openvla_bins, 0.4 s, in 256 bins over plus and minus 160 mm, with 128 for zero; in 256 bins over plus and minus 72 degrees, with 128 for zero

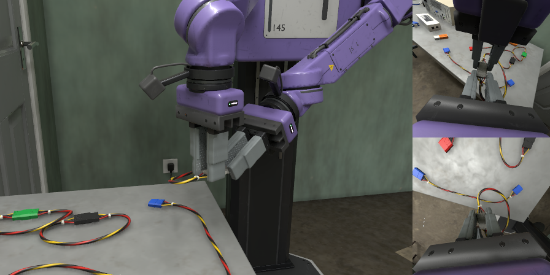R 4 47 604, 0 96 29, -66 -22 72, 23. L 35 44 634, -64 64 -43, -69 -21 70, 22. Camera 1115, 1 -96 -28

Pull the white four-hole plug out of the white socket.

128 128 128 128 128 128 0 130 128 130 128 129 129 0
